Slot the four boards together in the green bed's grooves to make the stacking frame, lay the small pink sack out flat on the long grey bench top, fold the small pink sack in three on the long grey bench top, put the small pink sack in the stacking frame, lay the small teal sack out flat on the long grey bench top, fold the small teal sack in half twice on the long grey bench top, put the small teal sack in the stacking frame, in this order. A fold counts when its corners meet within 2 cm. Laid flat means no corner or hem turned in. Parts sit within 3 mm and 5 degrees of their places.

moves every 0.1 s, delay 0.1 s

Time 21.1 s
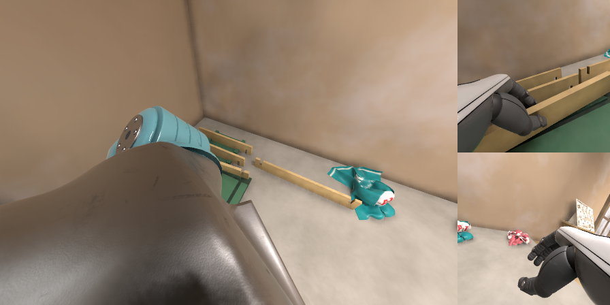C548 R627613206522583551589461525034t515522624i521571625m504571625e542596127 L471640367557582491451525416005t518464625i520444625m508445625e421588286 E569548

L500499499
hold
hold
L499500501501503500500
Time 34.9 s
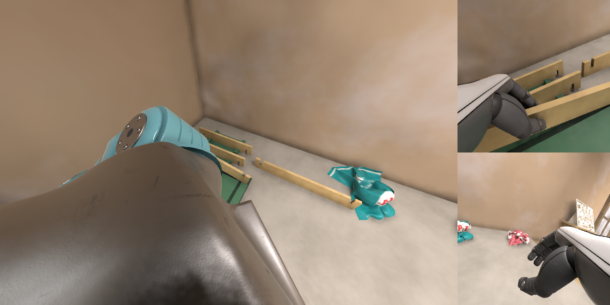C548 R627613206522583551589461525034t515522624i521571625m504571625e542596127 L475634368538591481452502412006t515467624i521446625m505446625e417582291 E569548

hold
L499502500500500499500
L498505501499501498500
L497509502497501497500
L497512502496500496500
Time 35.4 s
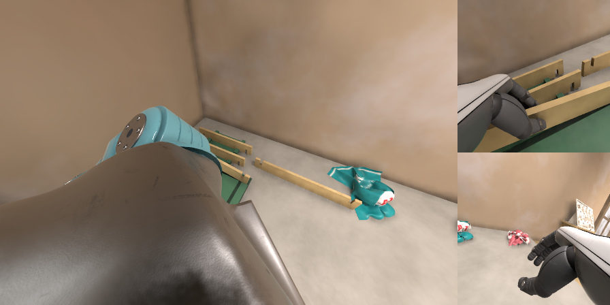C548 R627613206522583551589461525034t515522624i521571625m504571625e542596127 L474636368539590480452502412006t515467624i521446625m505446625e417583291 E569548

L497512502497500495500
L497510502498500495500
L498509501498500496500
L498508501498500497500
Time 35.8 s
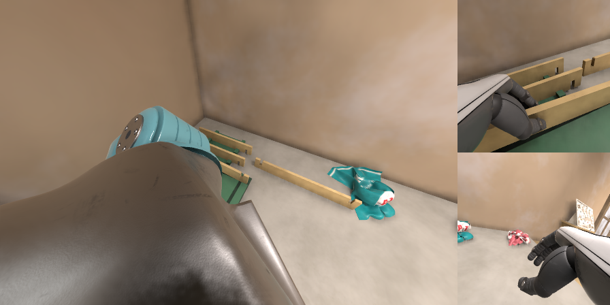C548 R627613206522583551589461525034t515522624i521571625m504571625e542596127 L473641369546586476452501412006t515467624i521446625m505446625e420586293 E569548

L498507501498500498500
L498506501499500498500
L499506501499500498500
L499505501499500498500
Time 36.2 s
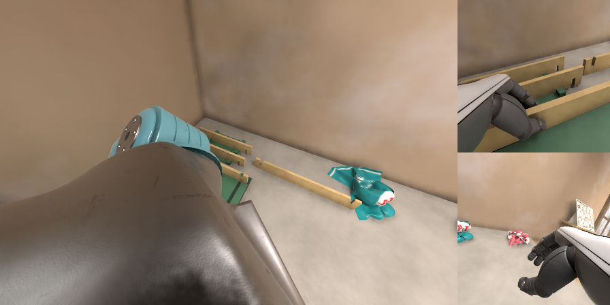C548 R627613206522583551589461525034t515522624i521571625m504571625e542596127 L473644369549584474452501412006t515467624i521446625m505446625e422588294 E569548

L500504500
L499502500499500499500
hold
hold
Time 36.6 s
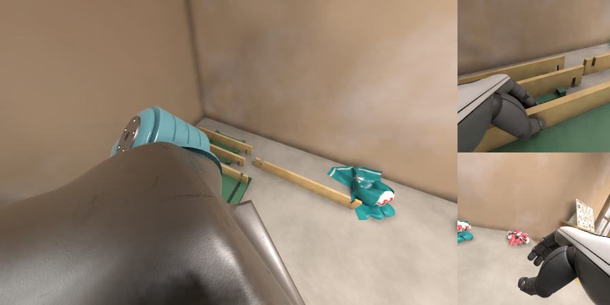C548 R627613206522583551589461525034t515522624i521571625m504571625e542596127 L472645370551582473452501412006t515467624i521446625m505446625e423589295 E569548

hold
L500502500t501487496i500508497m500505498
Lt500501500i500501500m500501500
Li500499500m500499500
Lt499501500i500498500m500498500
Lt499501500i500498500m500498500
Lt500502500i500497500m500497500
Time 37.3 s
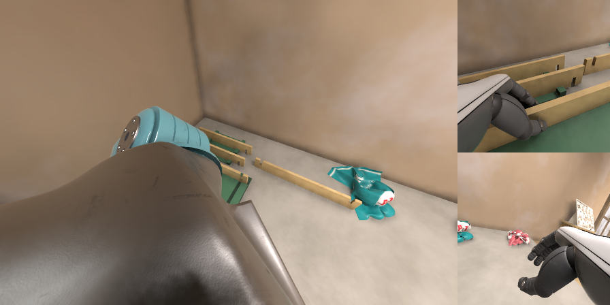C548 R627613206522583551589461525034t515522624i521571625m504571625e542596127 L472645370550582473452500412010t515470624i521445625m505444626e423589295 E569548

Lt500508500i500489500m500489500
Lt500510500i500485500m500485500
Lt500507500i500488500
Lt500502500m500494499
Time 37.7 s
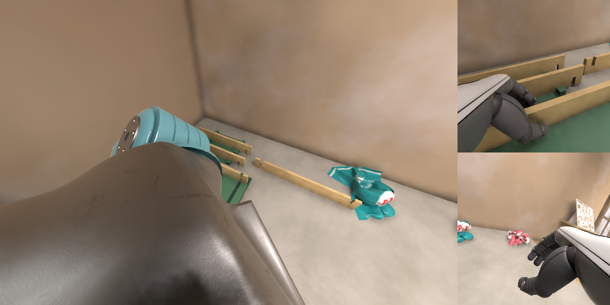C548 R627613206522583551589461525034t515522624i521571625m504571625e542596127 L472645369550582473452500412030t515477624i521433625m505432626e423589295 E569548

Li500498500
hold
L500495500
L500486500
L500473500
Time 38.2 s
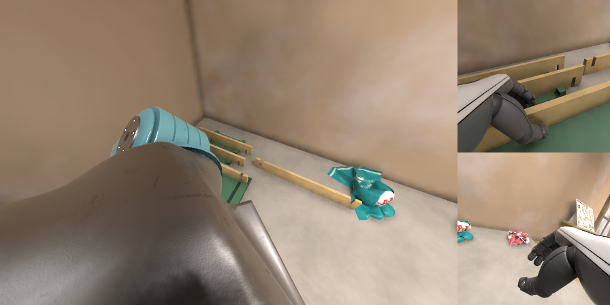C548 R627613206522583551589461525034t515522624i521571625m504571625e542596127 L473645370550582473452500412033t515478624i521429625m505429625e422589295 E569548

L500459500
L510457497
L528469493
L543484489500501500500
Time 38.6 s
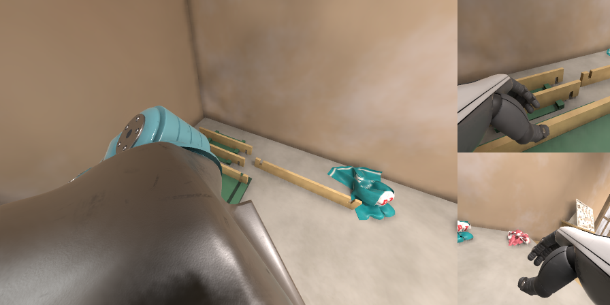C548 R627613206522583551589461525034t515522624i521571625m504571625e542596127 L474630369550582473452500412033t515478624i521429625m505429625e418583294 E569548

L550496487
L552501487
L553503487
L554503487
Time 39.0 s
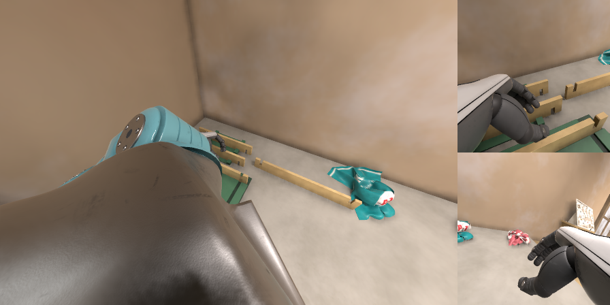C548 R627613206522583551589461525034t515522624i521571625m504571625e542596127 L491626365549582473452500412033t515478624i521429625m505429625e419584296 E569548

L554503487500501500500
L553503487
L553503487
L553503487
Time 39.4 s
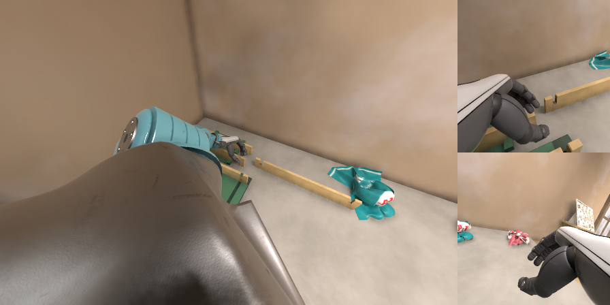C548 R627613206522583551589461525034t515522624i521571625m504571625e542596127 L517628358549582472451500413033t515478624i521429625m505429625e427592302 E569548

L553503487
L553503487500501500500
L553503487
L552503487
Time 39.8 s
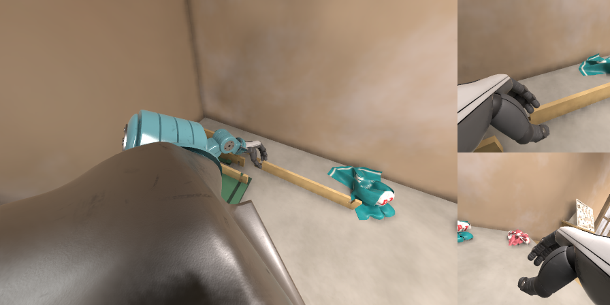C548 R627613206522583551589461525034t515522624i521571625m504571625e542596127 L537629353549582472451500413033t515478624i521429625m505429625e443603307 E569548

L553503487
L552504487500501500500
L551503487
L546503488
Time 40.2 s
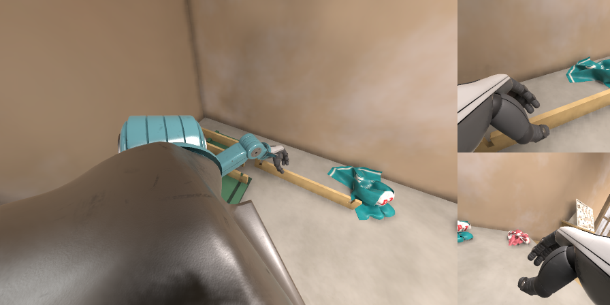C548 R627613206522583551589461525034t515522624i521571625m504571625e542596127 L562631347549582471449500414033t515478624i521429625m505429625e463610309 E569548

L539502490
L529501493
L518501495
L510501498
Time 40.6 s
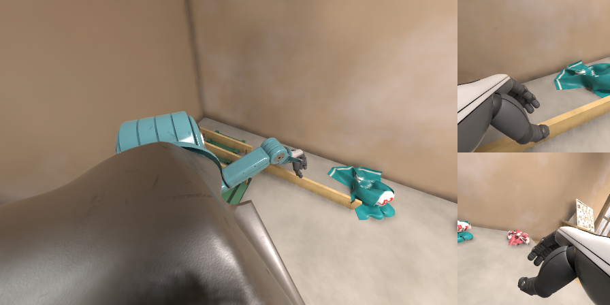C548 R627613206522583551589461524034t515522624i521571625m504571625e542596127 L579632343549582471449500414033t515478624i521429625m505429625e478612308 E569548

hold
hold
hold
L500505500
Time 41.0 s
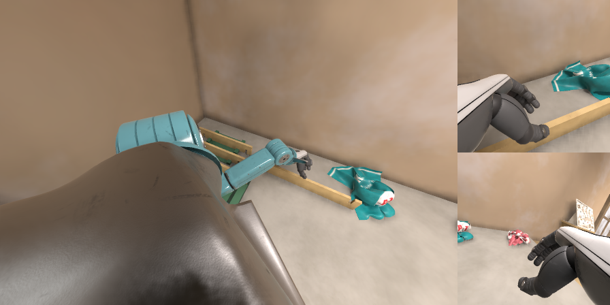C548 R627613206522583551589461525034t515522624i521571625m504571625e542596127 L581632342549582471449500414033t515478624i521429625m505429625e480612307 E569548

L500513500
L500522500
L500527500
L499526500
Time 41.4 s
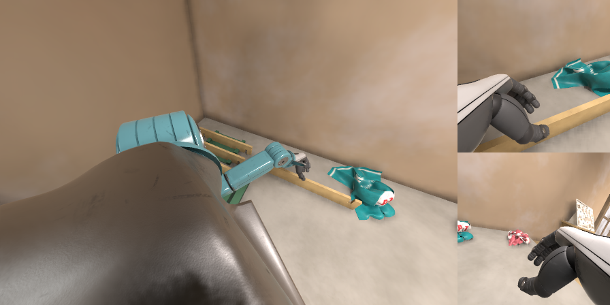C548 R627613206522583551589461525034t515522624i521571625m504571625e542596127 L581637342549582471449500414033t515478624i521429625m505429625e480612306 E569548

L499522500
L500515500
L500509500
L500504500
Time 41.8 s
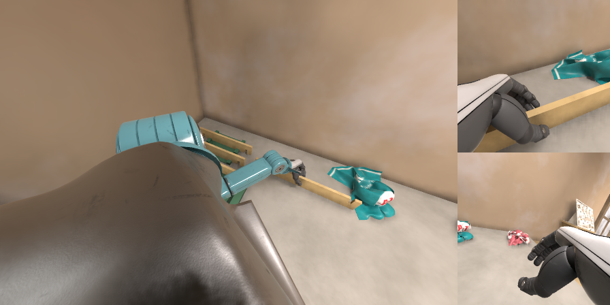C548 R627613206522583551589461525034t515522624i521571625m504571625e542596127 L581646342549582471449500414033t515478624i521429625m505429625e479613305 E569548

hold
hold
Lt500497500i500503500m500502500
Lt500495500i500505500m500504500
Lt500495500i500505500
